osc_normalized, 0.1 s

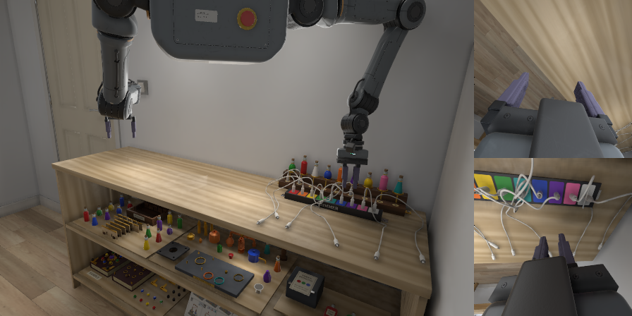R 14 -469 132, -16 4 -99, -47 -88 4, 23. L 544 347 206, 0 0 -100, 0 -100 0, 94. Base. Camera -800 120 479, 94 -22 -28, -21 -98 3

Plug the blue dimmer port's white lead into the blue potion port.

[-0.088, 0.074, -0.037, 0.057, 0.097, 0.005, 0.50, 0.000, 0.000, 0.000, 0.000, 0.000, 0.000, -1.00, 0.000, 0.000, 0.000]
